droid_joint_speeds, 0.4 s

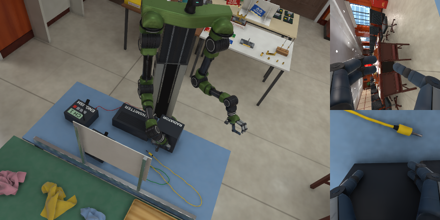R joints -5 8 83 41 -81 123, 491 -96 61, -23 11 -97, -43 -90 0, 100, tips 0 -59 145, 12 58 147, -12 59 146. L joints 25 -10 125 0 -80 0, 531 431 287, 88 41 -26, -24 -11 -97, 32, tips 0 25 130, 12 -24 131, -12 -24 130. Torso joints 738. Base. Camera 1359 -404 1631, -59 18 -78, 10 98 16

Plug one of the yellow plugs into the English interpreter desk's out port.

[0.06, 0.10, -0.04, 0.00, -0.09, -0.02, 0.44, 0.000, 0.045, -0.004, 0.000, -0.038, -0.009, 0.000, -0.031, 0.000, -0.01, 0.01, -0.01, -0.01, 0.00, 0.01, 0.75, 0.000, 0.000, 0.000, 0.000, 0.000, 0.000, 0.000, 0.000, 0.000, 0.000, -0.001, 0.001, 0.001]
